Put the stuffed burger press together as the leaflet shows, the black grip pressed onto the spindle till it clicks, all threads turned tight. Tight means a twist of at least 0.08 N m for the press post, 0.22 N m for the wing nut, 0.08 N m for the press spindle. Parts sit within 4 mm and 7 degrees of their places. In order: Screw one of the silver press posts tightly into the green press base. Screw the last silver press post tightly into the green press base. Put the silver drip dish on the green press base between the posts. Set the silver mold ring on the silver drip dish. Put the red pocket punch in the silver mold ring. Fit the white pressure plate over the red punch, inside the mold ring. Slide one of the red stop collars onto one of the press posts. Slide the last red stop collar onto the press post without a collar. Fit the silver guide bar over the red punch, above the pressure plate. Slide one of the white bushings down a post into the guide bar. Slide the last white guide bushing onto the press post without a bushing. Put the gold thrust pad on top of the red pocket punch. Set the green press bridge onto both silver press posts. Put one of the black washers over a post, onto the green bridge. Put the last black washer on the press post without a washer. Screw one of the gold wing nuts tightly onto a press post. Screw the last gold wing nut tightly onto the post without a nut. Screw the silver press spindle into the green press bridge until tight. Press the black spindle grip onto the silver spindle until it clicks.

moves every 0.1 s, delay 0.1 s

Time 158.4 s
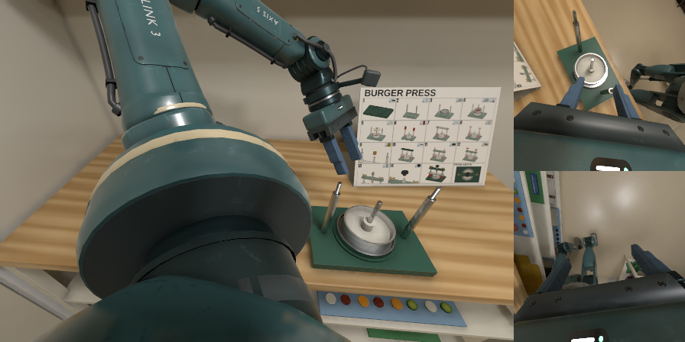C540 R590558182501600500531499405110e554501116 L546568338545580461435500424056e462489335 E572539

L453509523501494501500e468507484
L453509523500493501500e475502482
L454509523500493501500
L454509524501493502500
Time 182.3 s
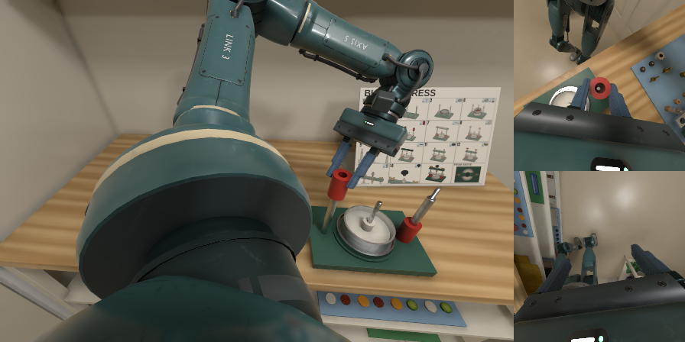C540 R590558182501600500531499405110e554501116 L542572328458583462433500574034e494503352 E572539

hold
hold
L500510500
L500521500
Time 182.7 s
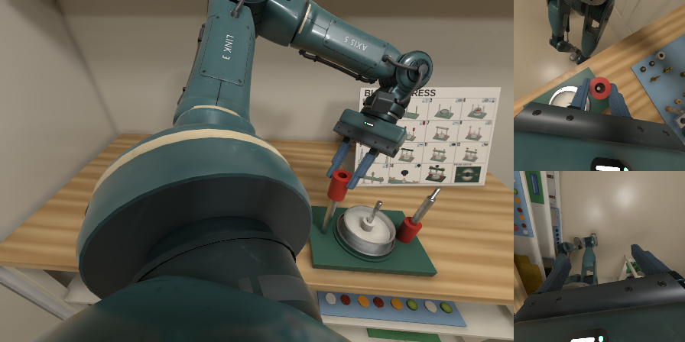C540 R590558182501600500531499405110e554501116 L542573328458583463433500574034e494503352 E572539

L499525500
L500524500
L500523500
L500523500
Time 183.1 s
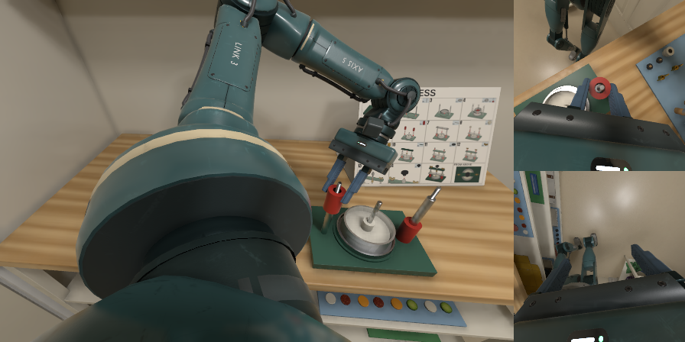C540 R590558182501600500531499405110e554501116 L542583328458582462433500574034e496507354 E572539

L500524500
L500524500
L500524500
L500523500
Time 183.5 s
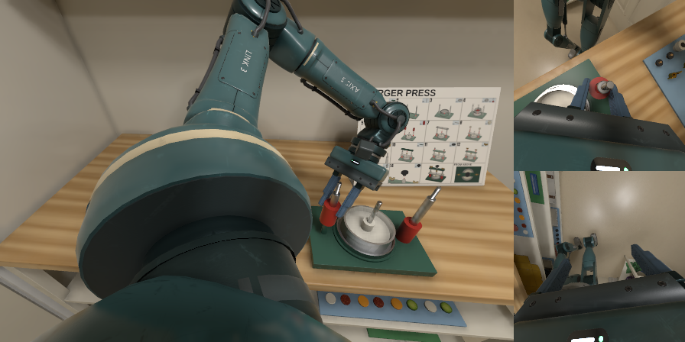C540 R590558182501600500531499405110e554501116 L542594328458582462433500574034e500510355 E572539

L500523500
L500522500
L500515500
L500507500
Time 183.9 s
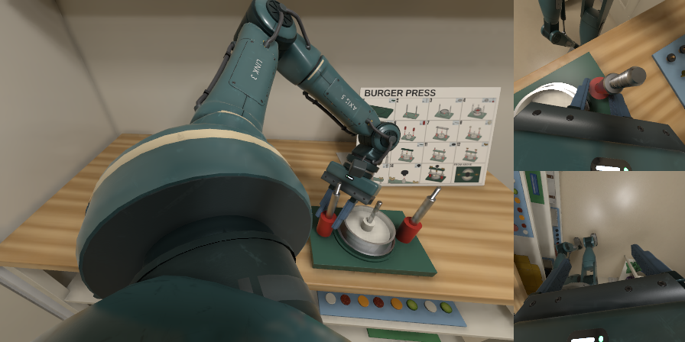C540 R590558182501600500531499405110e554501116 L542604328458582462433500574034e504514355 E572539

hold
hold
hold
L500501500500500500514
hold
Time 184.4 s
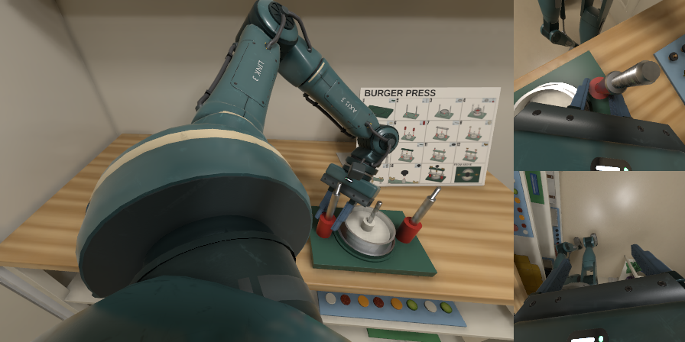C540 R590558182501600500531499405110e554501116 L542605328458582462433500574034e505515356 E572539

hold
hold
hold
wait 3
L500490500
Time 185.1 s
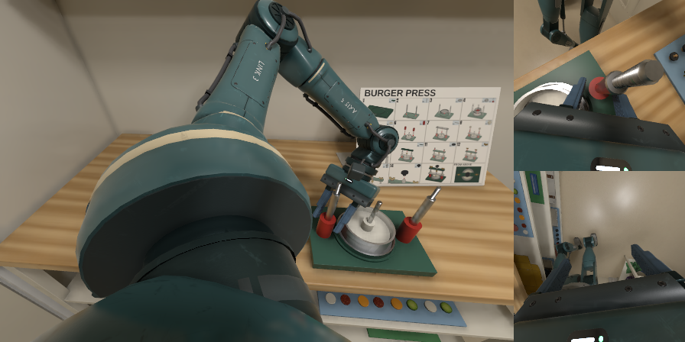C540 R590558182501600500531499405110e554501116 L542605328458583463433500574048e505515356 E572539

L500479500e492488497
L499469500
L500462500
L500459500
